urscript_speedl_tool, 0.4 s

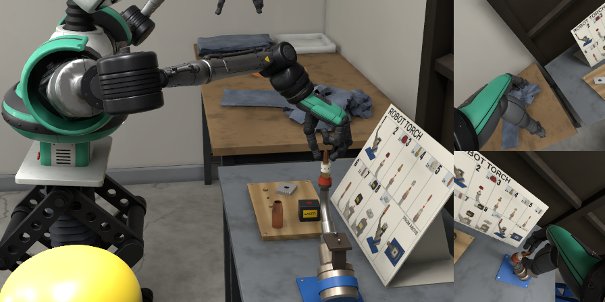R 189 492 1197, -1 100 -1, 100 1 -3, 15, tips 15 32 124, 24 62 125, 6 62 125, -10 40 66, -21 39 59. L 28 314 1857, 0 100 0, -100 0 -9, 96, tips 15 12 123, 21 -106 124, 4 -106 125, -13 -107 122, -28 -104 102. Base. Camera 777, -1 38 93, 100 2 0

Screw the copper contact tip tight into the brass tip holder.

speedl(in_tool([-0.002, 0.001, 0.000, 0.01, -0.02, -1.74]), a=5) # right
rq_move(214) # right
set_thumb([0.000, 0.000, 0.000]) # right
set_index([0.000, 0.000, 0.000]) # right
set_middle([0.000, 0.000, 0.000]) # right
set_ring([0.000, 0.000, 0.000]) # right
set_little([0.000, 0.000, 0.000]) # right
speedl(in_tool([0.000, 0.000, 0.000, 0.00, 0.00, 0.00]), a=5) # left
rq_move(0) # left
set_thumb([0.000, 0.000, 0.000]) # left
set_index([0.000, 0.000, 0.000]) # left
set_middle([0.000, 0.000, 0.000]) # left
set_ring([0.000, 0.000, 0.000]) # left
set_little([0.000, 0.000, 0.000]) # left
set_base([0.000, 0.000, 0.000])
